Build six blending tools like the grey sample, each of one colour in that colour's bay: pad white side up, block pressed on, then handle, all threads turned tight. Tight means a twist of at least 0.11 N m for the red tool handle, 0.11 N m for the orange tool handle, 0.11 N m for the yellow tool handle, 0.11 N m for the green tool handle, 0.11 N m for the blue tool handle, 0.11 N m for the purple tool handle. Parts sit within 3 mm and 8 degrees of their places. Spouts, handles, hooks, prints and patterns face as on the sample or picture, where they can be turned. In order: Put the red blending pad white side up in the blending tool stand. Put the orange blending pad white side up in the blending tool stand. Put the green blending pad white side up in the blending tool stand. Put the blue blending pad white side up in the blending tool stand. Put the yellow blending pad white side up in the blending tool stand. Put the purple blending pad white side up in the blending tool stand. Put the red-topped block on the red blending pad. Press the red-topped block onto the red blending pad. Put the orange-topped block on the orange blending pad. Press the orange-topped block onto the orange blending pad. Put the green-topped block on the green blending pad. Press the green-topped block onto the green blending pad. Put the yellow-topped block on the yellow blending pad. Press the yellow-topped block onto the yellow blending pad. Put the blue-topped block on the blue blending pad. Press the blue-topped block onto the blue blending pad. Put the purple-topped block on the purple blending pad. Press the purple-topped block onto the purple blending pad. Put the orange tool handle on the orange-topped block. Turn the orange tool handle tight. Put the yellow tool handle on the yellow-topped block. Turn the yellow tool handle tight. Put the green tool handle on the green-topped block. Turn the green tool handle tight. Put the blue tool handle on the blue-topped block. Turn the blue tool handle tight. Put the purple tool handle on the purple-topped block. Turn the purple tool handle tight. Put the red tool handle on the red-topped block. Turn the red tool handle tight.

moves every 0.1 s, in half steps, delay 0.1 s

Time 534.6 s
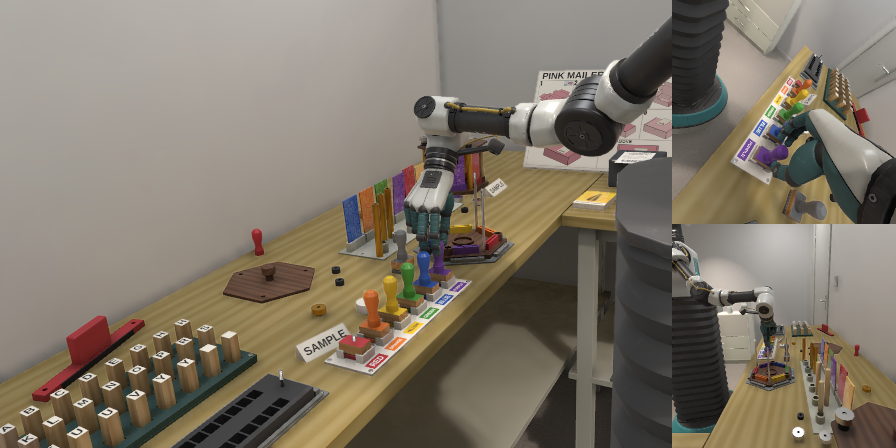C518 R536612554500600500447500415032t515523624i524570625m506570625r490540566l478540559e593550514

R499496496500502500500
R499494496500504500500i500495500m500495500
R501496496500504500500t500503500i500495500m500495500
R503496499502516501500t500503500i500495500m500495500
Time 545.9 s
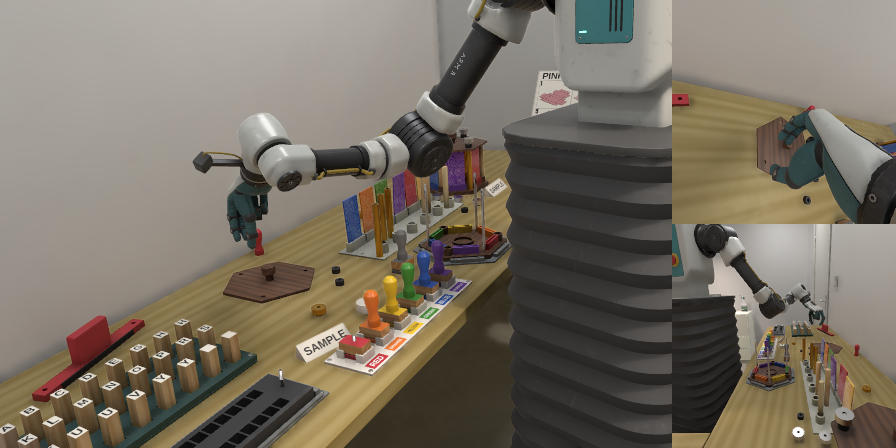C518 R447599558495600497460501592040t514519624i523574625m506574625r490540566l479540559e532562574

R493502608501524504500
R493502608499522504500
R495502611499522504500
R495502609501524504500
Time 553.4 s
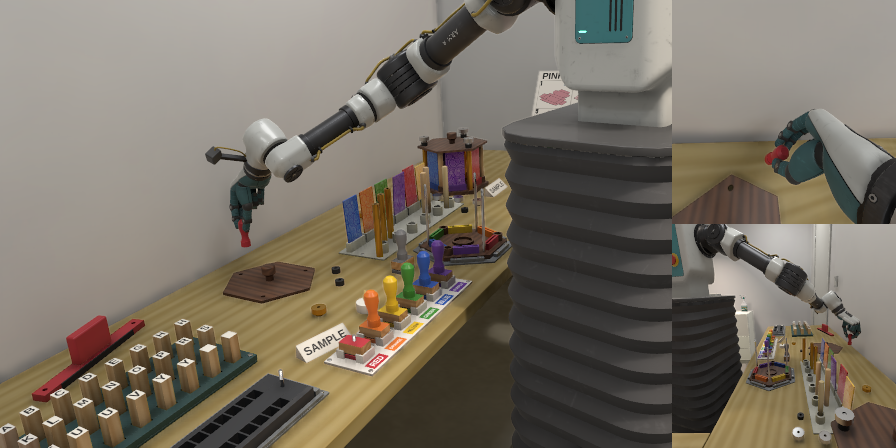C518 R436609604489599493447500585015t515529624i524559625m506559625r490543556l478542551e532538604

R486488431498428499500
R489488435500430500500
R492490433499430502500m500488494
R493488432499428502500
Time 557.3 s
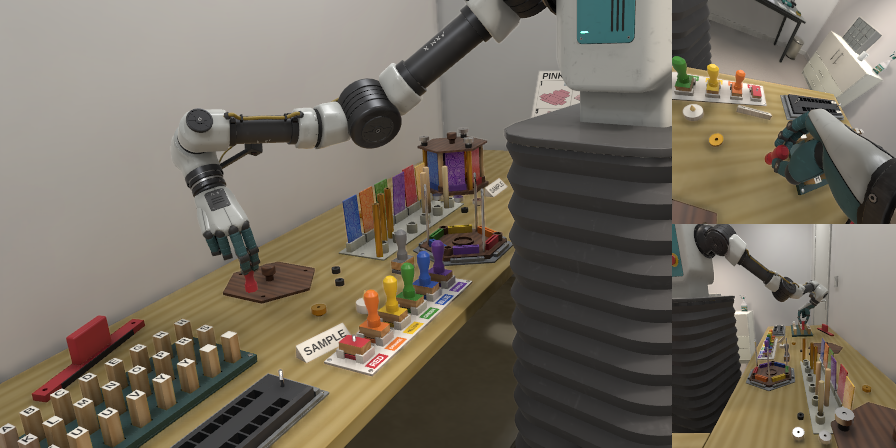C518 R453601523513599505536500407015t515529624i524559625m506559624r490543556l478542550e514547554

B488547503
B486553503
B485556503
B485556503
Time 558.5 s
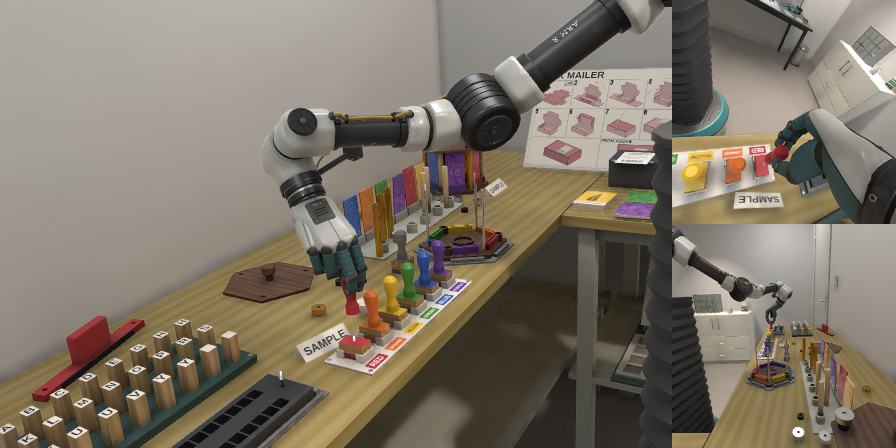C518 R493600492512599506538501408015t515529624i524559625m506559624r490543556l478542550e552547524

hold
hold
hold
hold
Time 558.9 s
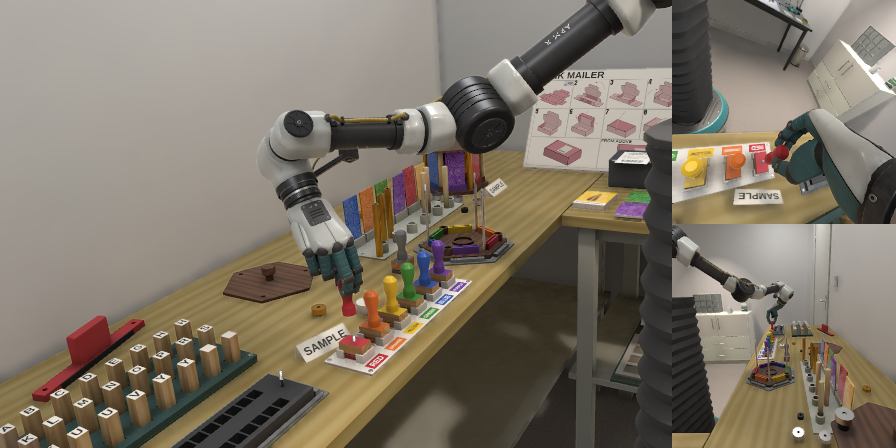C518 R493601492512599506538501408015t515529624i524559625m506559624r490543556l478542550e552547525

hold
hold
R502498501
hold
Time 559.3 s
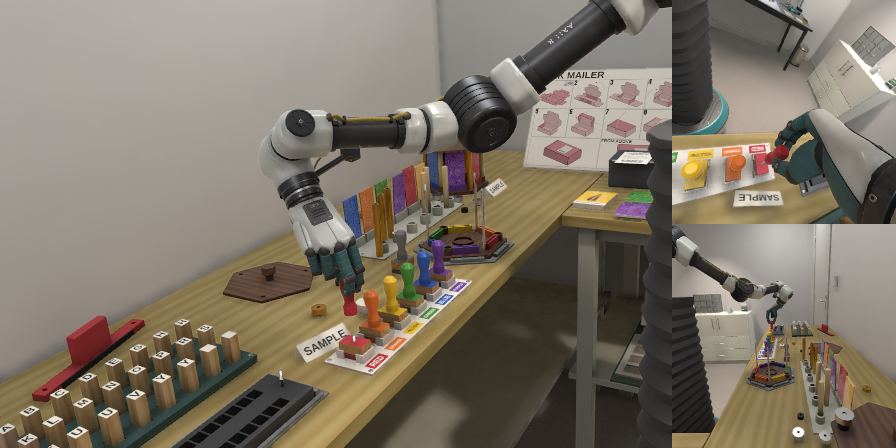C518 R493601492512599506538501408015t515529624i524559625m506559624r490543556l478542550e552547525

R506506500
R508520503
R506526502
R504522499
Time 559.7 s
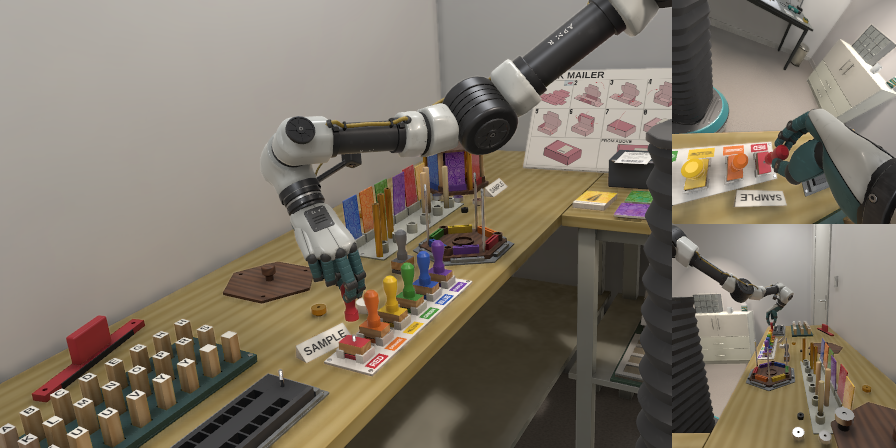C518 R493605492513599506538500407015t515529624i524559625m506559624r490543556l478542550e552547523

R504514499
R504506501
R502500501500502500500
hold
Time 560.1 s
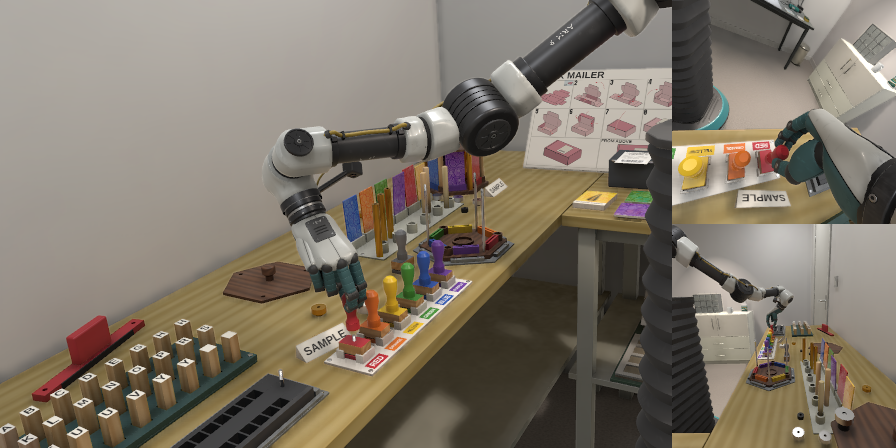C518 R493608492513599506538500407015t515529624i524559625m506559624r490543556l478542550e552547522

R504496499
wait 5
R504494501
hold
hold
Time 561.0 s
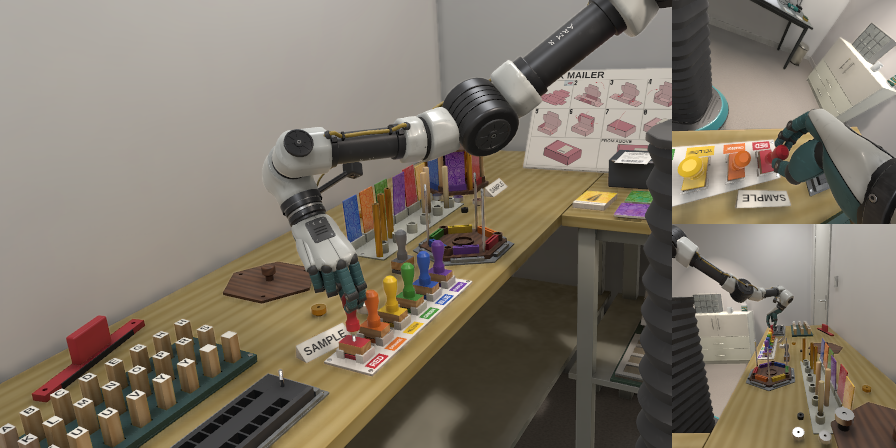C518 R493607493513599506537500407015t515529624i524559625m506559624r490543556l478542550e552547522

hold
R506498502
R506500506
R506502508
R505504504
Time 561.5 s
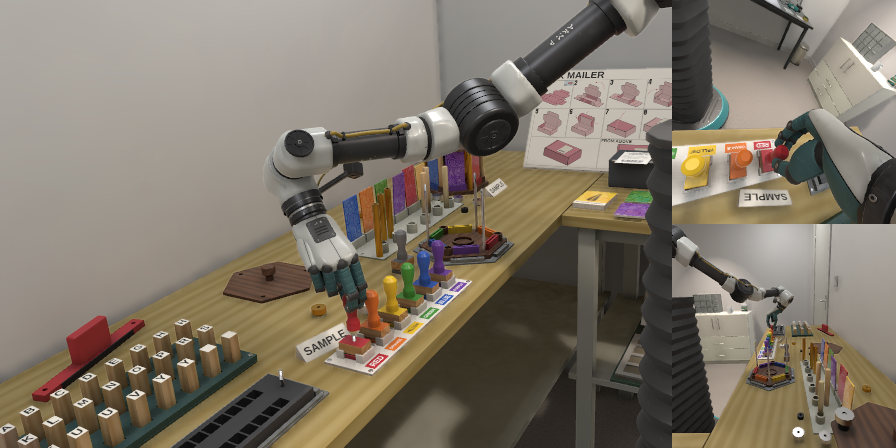C518 R493608493513599506537500407015t515529624i524559625m506559624r490543556l478542550e552548523

R506506502
R504506499
R504506499
R504506499
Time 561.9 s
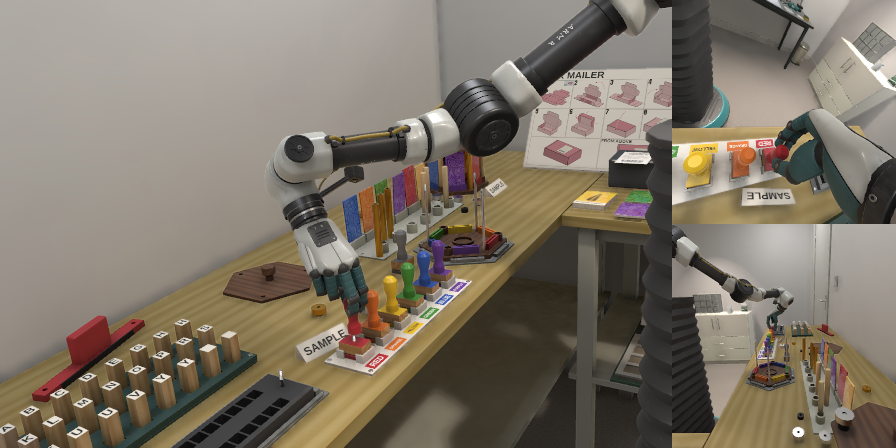C518 R493610494513599505537500407015t515529624i524559625m506559624r490543556l478542550e552548523

R504496499t502518494i498492497m499491496
Rt502521494i497491497m499490496
hold
hold
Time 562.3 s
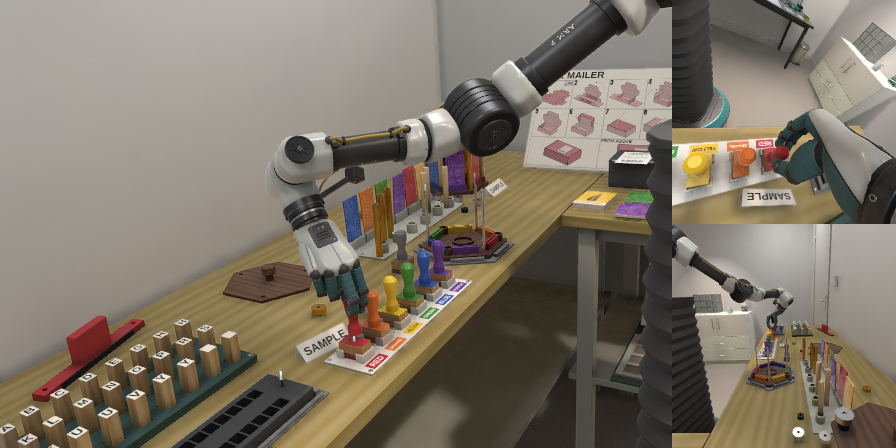C518 R494610494513599505537500407015t516529624i523559625m506559624r490543556l478542550e552548522

Rm500490495
hold
Rt501518494
R503490499t501516495i499492497m500492496
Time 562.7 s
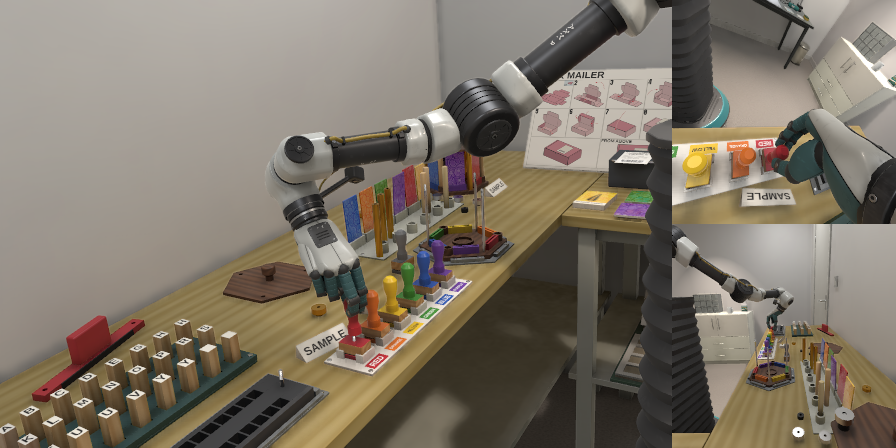C518 R494610494513599506537500407015t516529624i523559625m506559624r490543556l478542550e552548522

R503482499498500499500
R503482499t500517495
R504486499
hold
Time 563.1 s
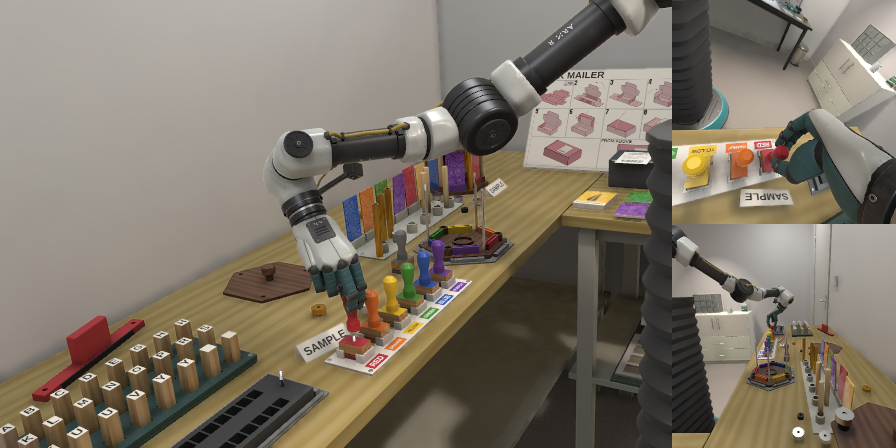C518 R493608493513599505537499407015t515529624i523559625m506559624r490543556l478542550e552548523

hold
hold
R502496501501500498500
R498500499502500494500
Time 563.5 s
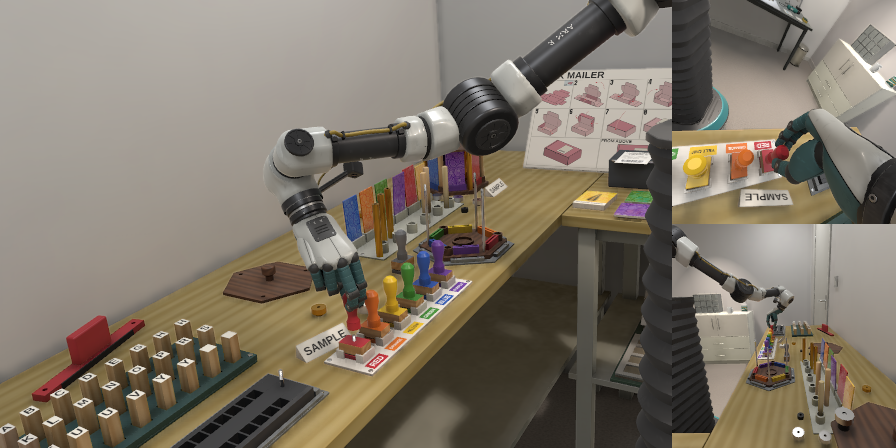C518 R493608494514599505537499407015t515529624i523559625m506559624r490543556l478542550e552547523

R499502496503500492500
R504502495
R505504498
R506506502502500501500
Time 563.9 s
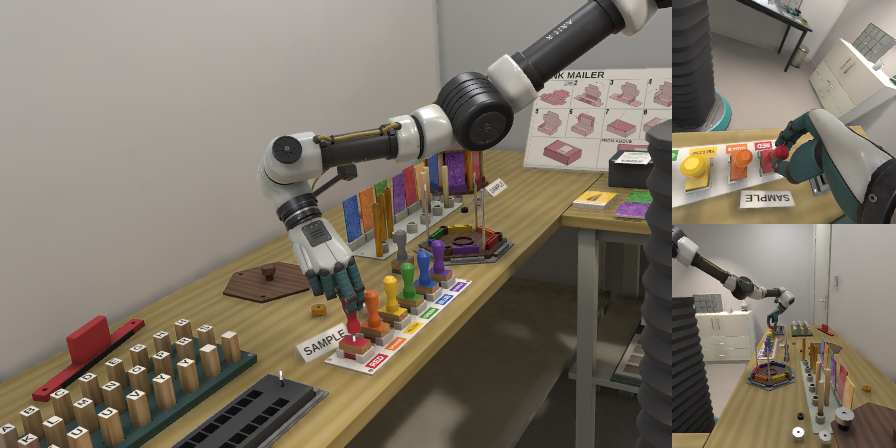C518 R493609493517598506537499407015t515529624i523559625m506559624r490543556l478542550e549544518

R504504501
R504504499
R506496500t501519494i499491497m499491496
R506494500t501521493m499490496
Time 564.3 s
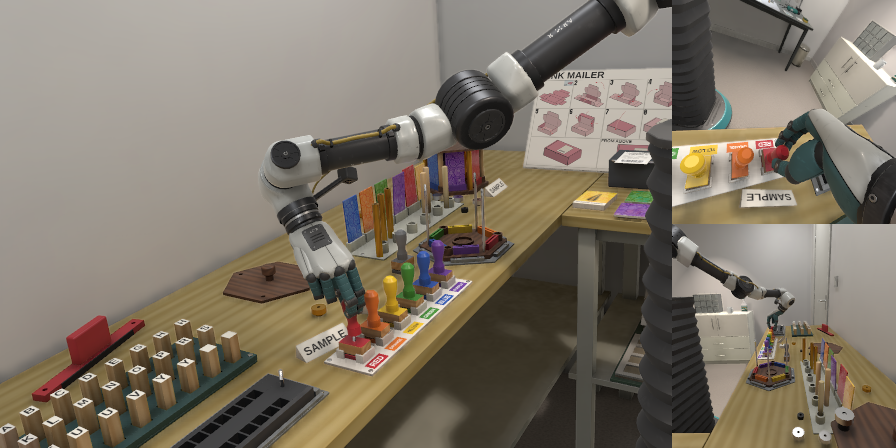C518 R493610493517598507537500407015t515529624i523559625m506559624r490543556l478542550e549544517

hold
hold
hold
hold
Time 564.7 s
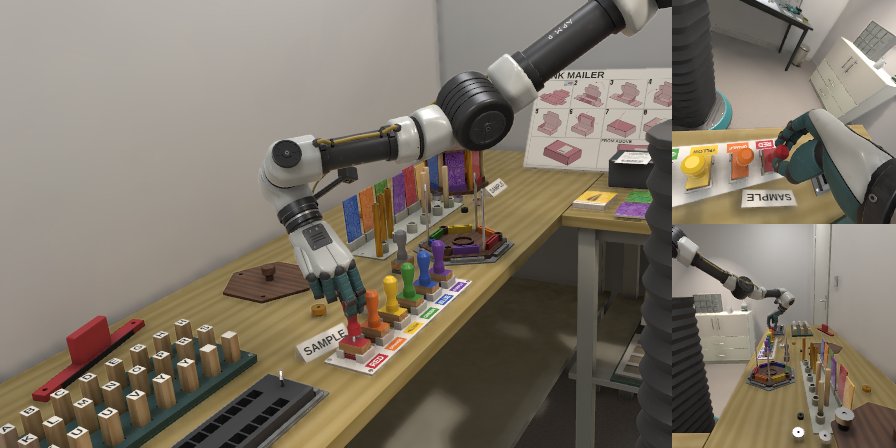C518 R493610493517598507537500407015t515529624i524559625m506559625r490543556l478542550e549544517

R504496499t500516495i498492497m500491496
R504498499
R504500499
R504504499t501518494
R506506500501500503500t501521493i499491497m500490495
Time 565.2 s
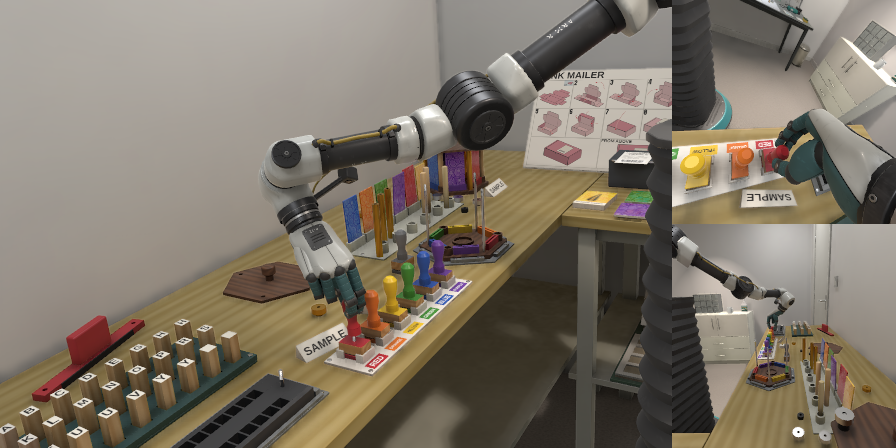C518 R493610493517598507537500407015t515529624i523559625m506559624r490543556l478542550e549543516

R504496499500500500500t501523492i498490496m500489495
R506494500t501524492i498489496
R504496499500500500500m499489495
hold
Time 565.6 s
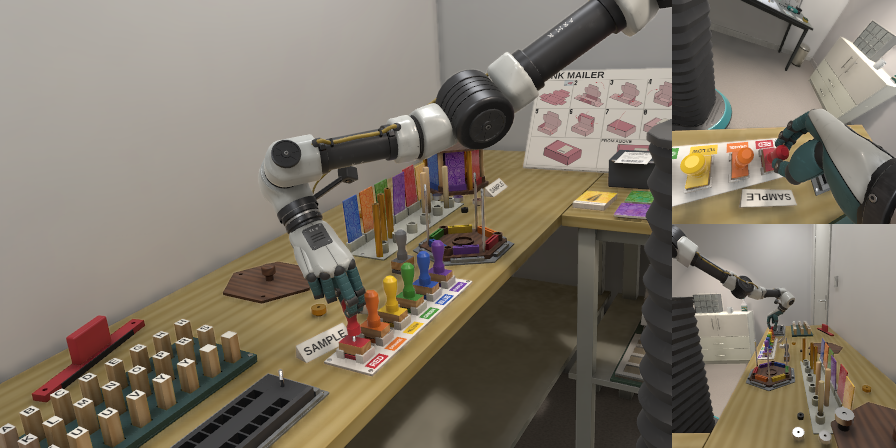C518 R493610493517598506537500407015t515529624i523558625m507559624r490543556l478542550e549544517

hold
hold
R506488500t502520493i498491497m499490495
R506480500t502517495i499493498m499492497
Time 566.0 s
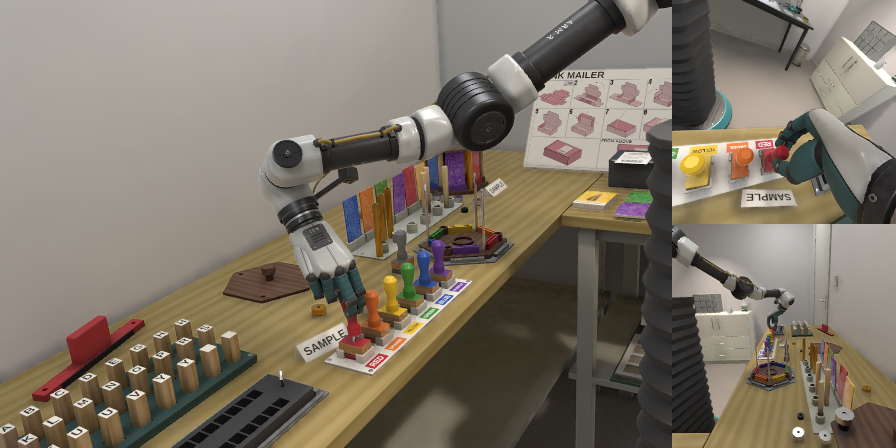C518 R493610493517598507537500407015t514529624i523558625m506559624r490543556l478542550e549545518

R506480500
hold
hold
R504494499
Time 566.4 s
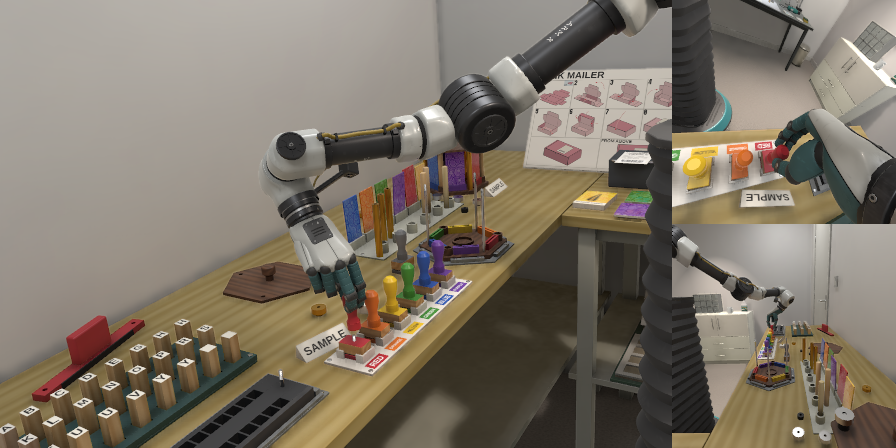C518 R493608493517598507537500407015t515529624i524559625m506560625r490543556l478542550e550546520

hold
hold
hold
R504498499499500504500
R508500496496500511500t501516495i498492497m500491496
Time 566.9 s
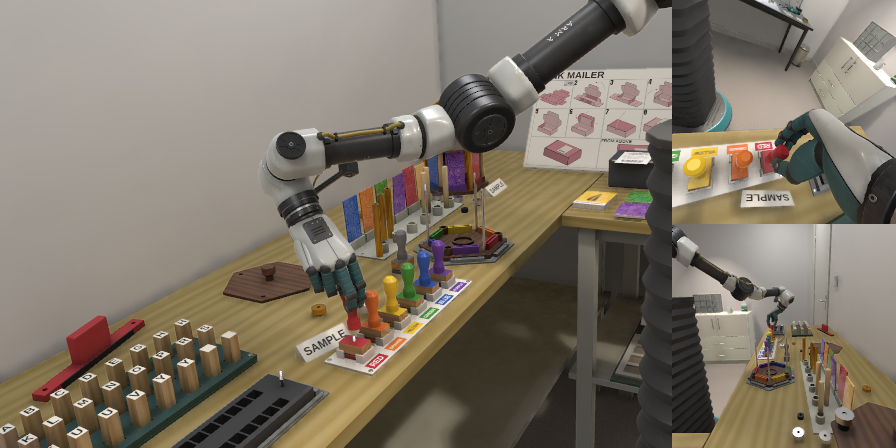C518 R493608493516599506537500407015t515529624i524559625m506560625r490543556l478542550e551546520

R510502495495500515500
R508502496
R505504498
R503506497
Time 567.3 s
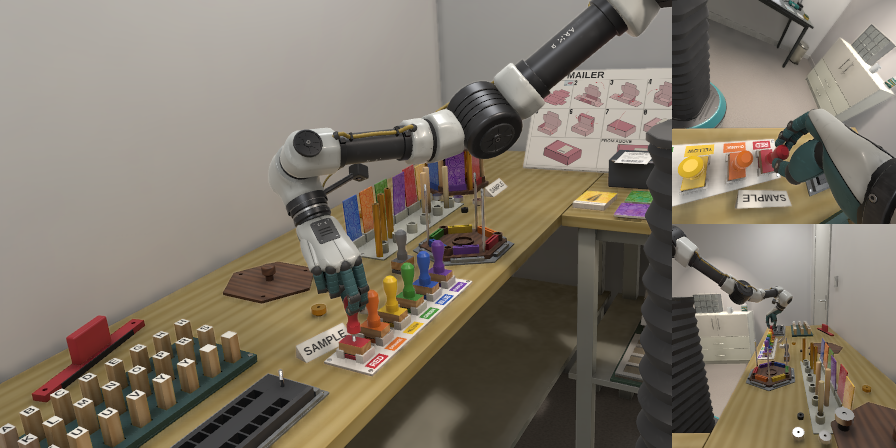C518 R494609492509599504537500407015t515529624i523559625m506560625r490543556l478542550e554550525

R503508499
R503506499
R502504501
R504502501
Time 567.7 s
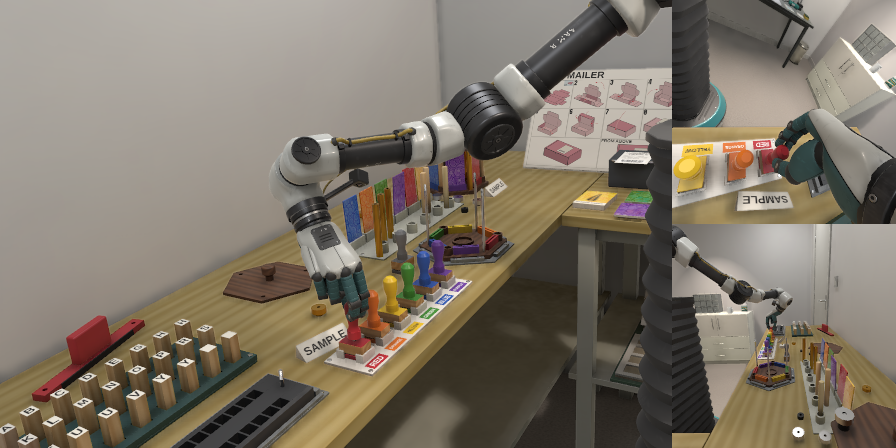C518 R494611492510599504537500407015t515529624i523559625m506560625r490543556l478542550e554550524

R504500499
R504498499
hold
hold
R502498501500536500500
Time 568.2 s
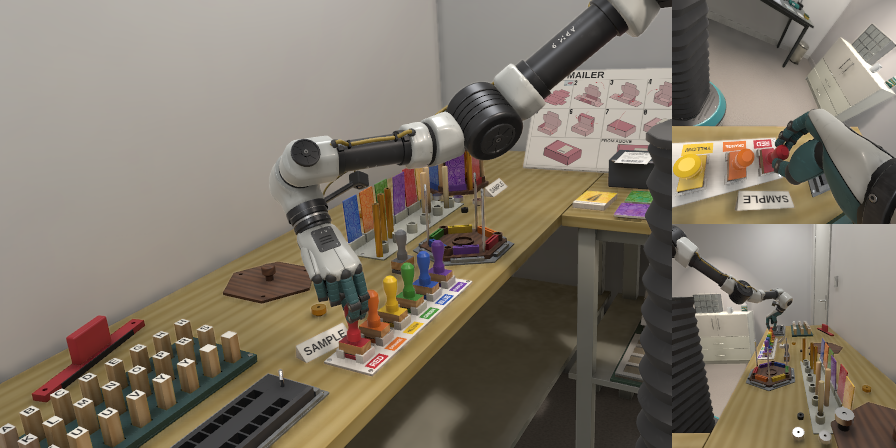C518 R494612492509599504537500407015t515529624i523559625m506559625r490543556l478542550e554549523

R501498503500574500500
R504498506500592500500t502518495i498491497m500490496
R503498503499592502500t502520494i498490497m500489495
R504498501500590500500t502523492i498489496m500488494
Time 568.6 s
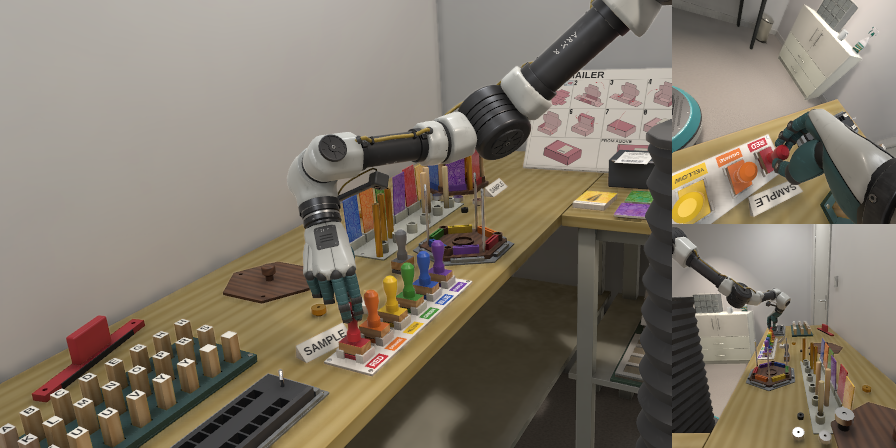C518 R493612492510599500489501401015t515529624i523559625m506559625r490543556l478542550e565554544

R504498499500586500500t502524492i498488496
R503498499499584502500
R503498499499582502500t503524492i498489496
R503498499500582500500
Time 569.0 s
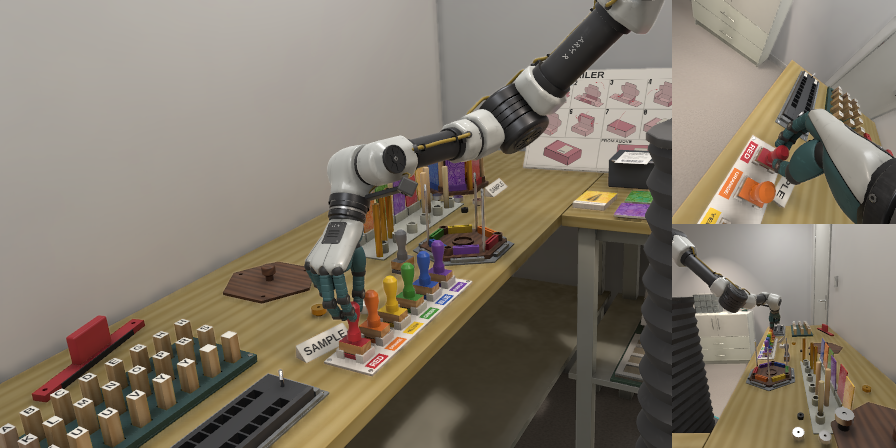C518 R493612492508599494433501425015t514528624i523558625m507559624r490543556l478542550e576557553

R502498501500584500500
R502500501500590500500
R504500501502598501500
R504498499502606501500
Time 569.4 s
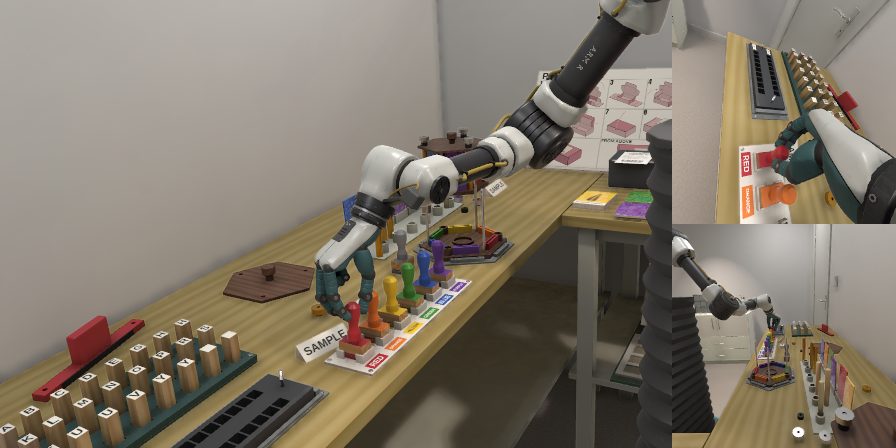C518 R493612493503599489403501478015t514528624i523558625m507559624r490543556l478542550e585567544

R503498499502612501500t504525492
R503500499502612501500
R503500499503612499500
R505498498503612499500
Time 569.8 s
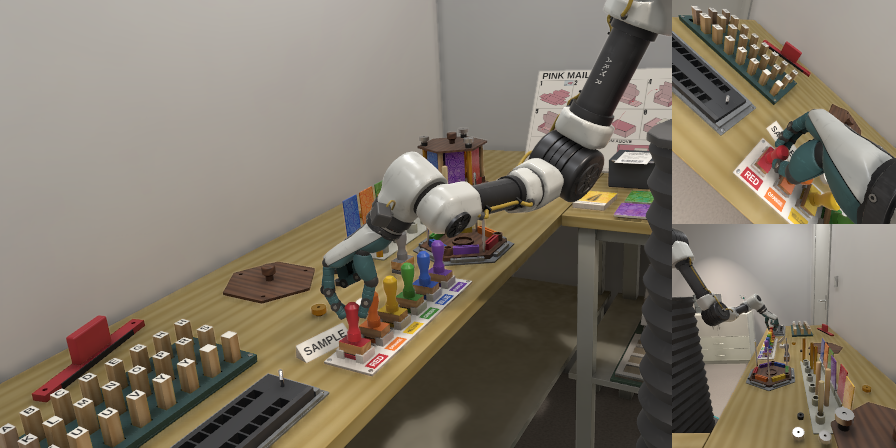C518 R493612493495599490411501545015t514529624i523558625m507559624r490543556l478542550e588574527

R505498498503612499500
R505498498503612499500
R505498498503614499500
R505498498503612499500
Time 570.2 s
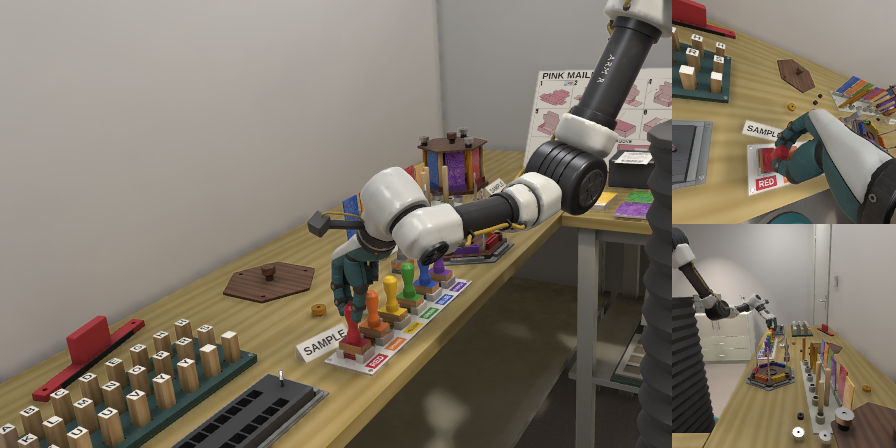C518 R493612493490599497480501598015t515529624i523558625m507559624r490543556l478542550e575567501

R505498498500610500500
R504498499500582500500
R504496499503542499500
Rt504521493i499491496m499490495
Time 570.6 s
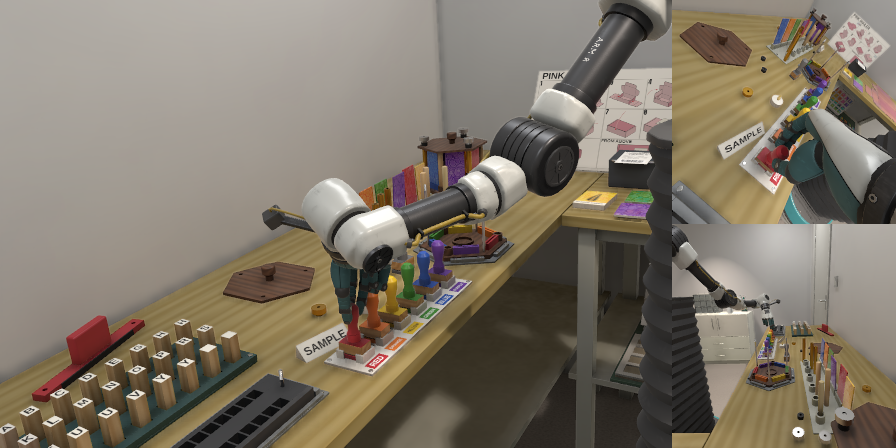C518 R493612493491599504545500589015t515529624i523558625m507559624r490543556l478542550e563555491

R504498501500500500500t503518494i499492497m499491496
Rt503516495i499493497m499492496
Rt500508498i499496499m499496498
R502496501500502500500t499500500i499500500m501500500
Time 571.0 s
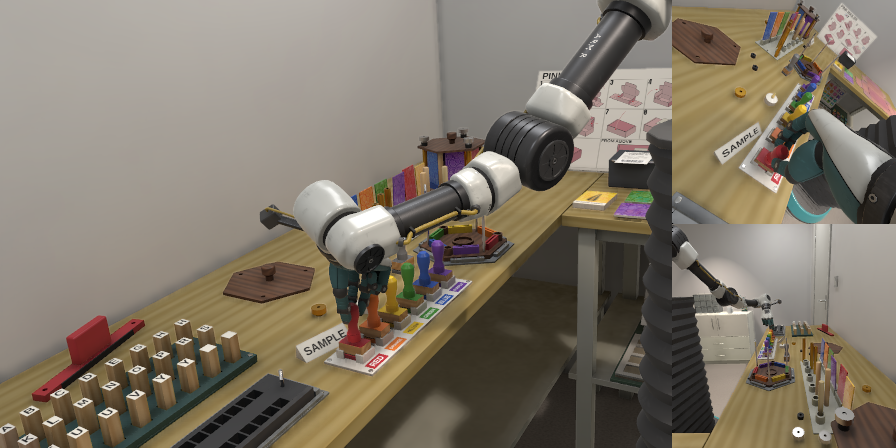C518 R494612493491599505546500589015t516529624i524559625m507559624r490543556l478542550e562555491

R502496501500476500500t499498500i499502500m501502500
R502496501498434499500t499496500i500504500m501504500
R504496501499406497500t500493500i500511500m500510500r500498502l500499502
R504496501501396498500i500511500m499511501r500499504l500499503
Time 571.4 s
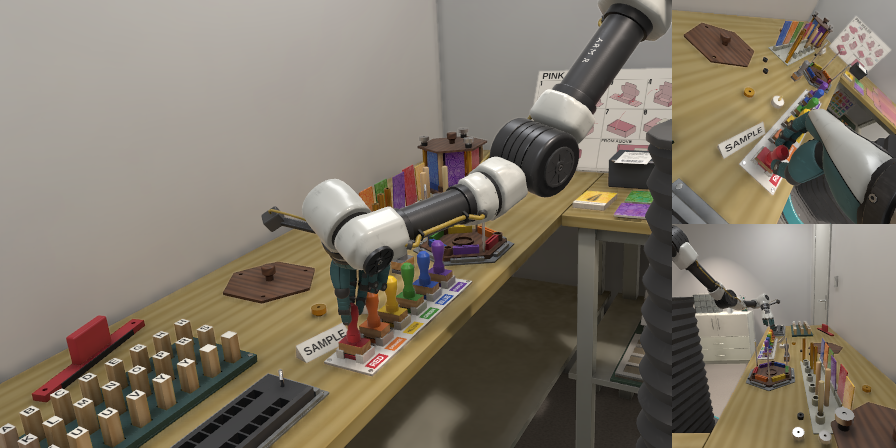C518 R493612493491600501519501598022t515525624i523562625m508563624r490543556l478542550e571564497

R504496501501394498500t500499500i500506500m499506501r500497505l501498506
R502496501501396498500r500499506l500500504
R500496500503396499500l500500502
R502498501503394499500r500500504l500500502
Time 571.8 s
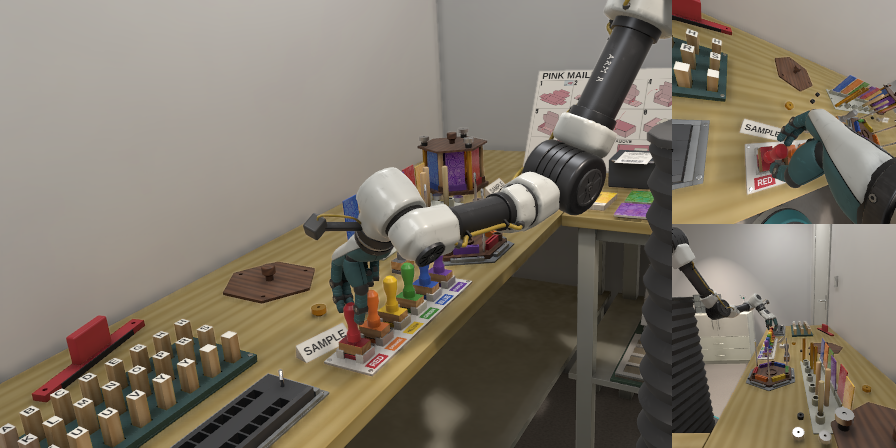C518 R494612493494600496446501584033t515522624i523570625m507571625r490540562l478540556e583573512

R502498501501396498500t500501500r500500502
R503496499500396500500r500500502
R501496498502396501500l500500502
R501496498502394501500r500500501
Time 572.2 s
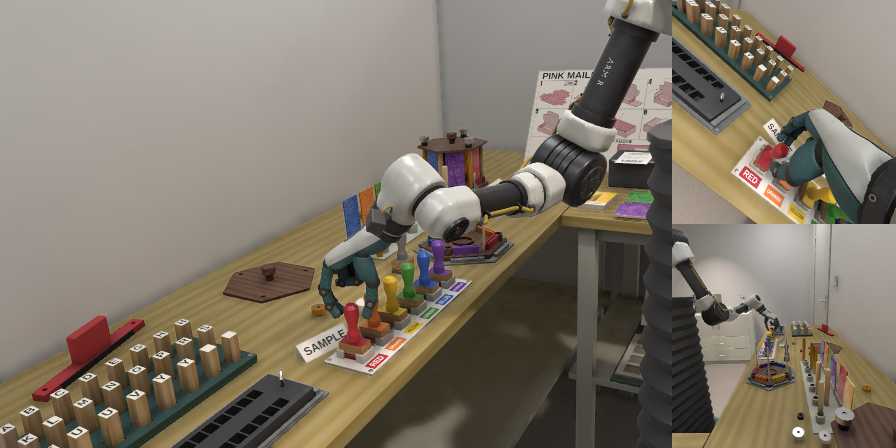C518 R494612493499600495403500524032t515523624i523570625m507570625r490540565l478540558e588572534

R501496498500398500500l501500501
R501498498500402500500l501499501
R501498498502408501500
R500496500502412501500
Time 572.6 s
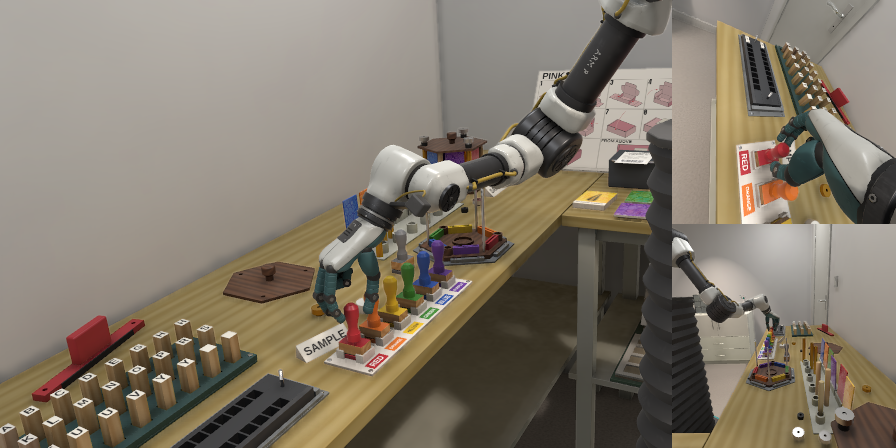C518 R494612493501600497412500452032t515523624i523570625m507570625r490540566l479539559e581562550

R501496498500416500500
R498496499500416500500
R499496497500416500500
R501496498500414500500
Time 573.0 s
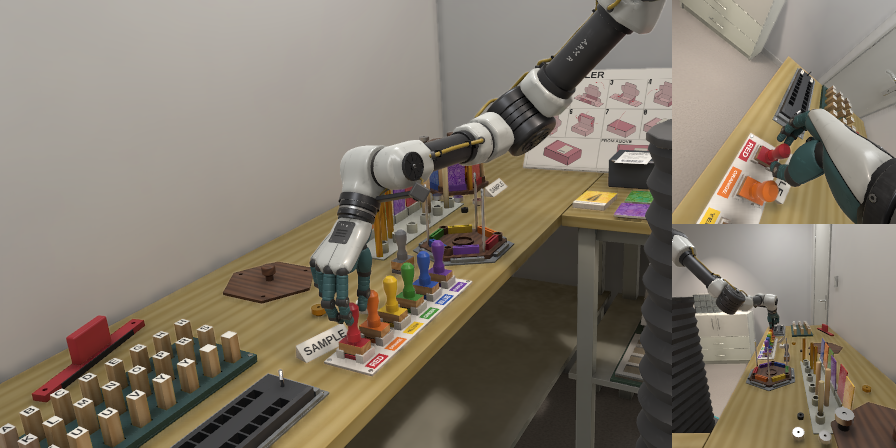C518 R494612493501600500455500410032t515523624i523570625m507570625r490540566l479539560e571555551

R501496498500410500500
R501496498499404502500
R501496498499398502500
R503496497499410502500
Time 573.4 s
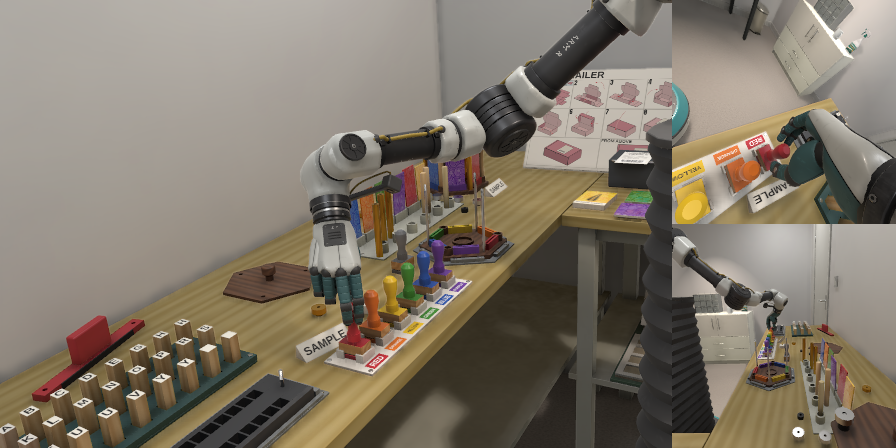C518 R493612493500600500520500402032t515523624i523570625m507570625r490540566l479539560e559553534

R506494496500444500500
hold
hold
hold
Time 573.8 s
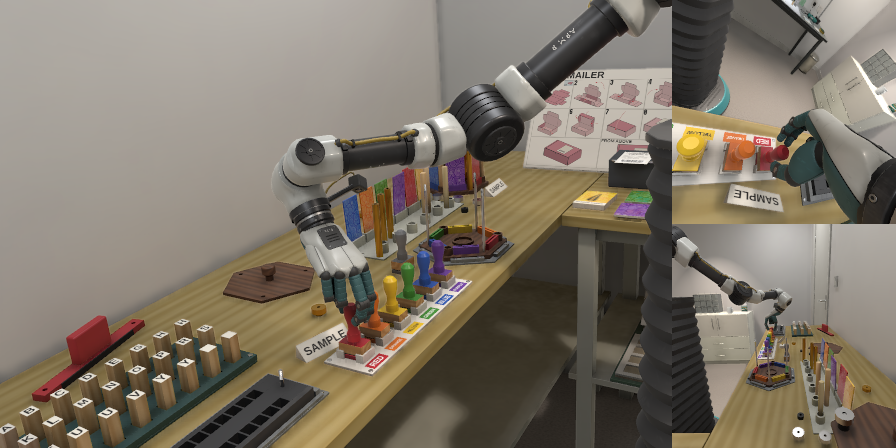C518 R494612492500600500551500414032t515523624i523570625m507570625r490540566l479539560e555551525

hold
hold
R501496498
hold
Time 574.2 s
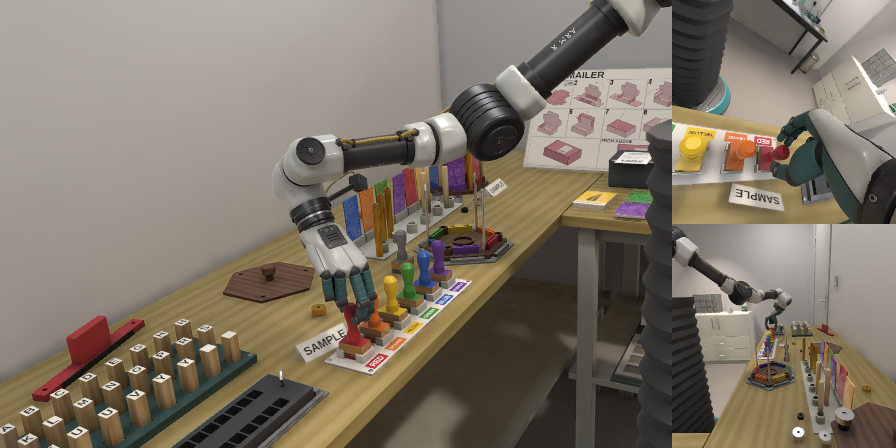C518 R494612493500600500551500414032t515523624i523570625m507570625r490540566l479539560e555550525

hold
hold
Rt500505500i500496500m500495500
R504496501500502500500
R504496499500504500500t500505500i500495500m500495500
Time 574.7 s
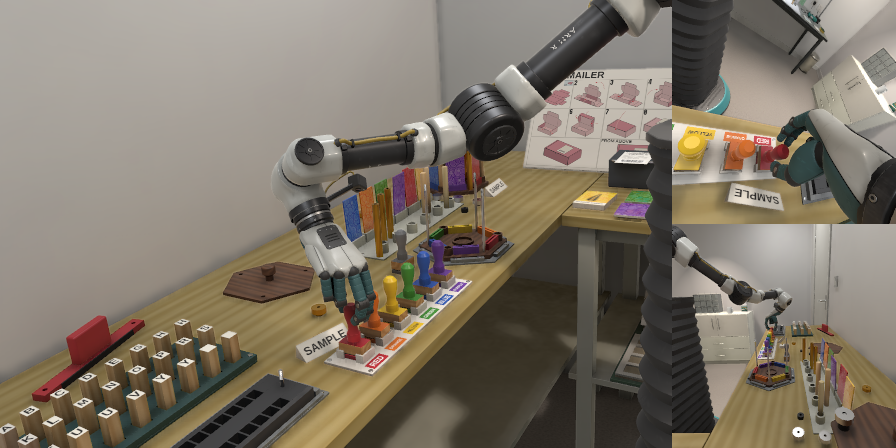C518 R493612493500600500551500414027t515526624i523568625m507568625r490540566l479539560e555550525

R503496499499504502500t500504500i500495500m500495500
R503496499499514502500t500504500i500495500m500495500
R502496501500542500500t500504500i500495500m500494500
R504500501500566500500t500501500i500499500m500498500
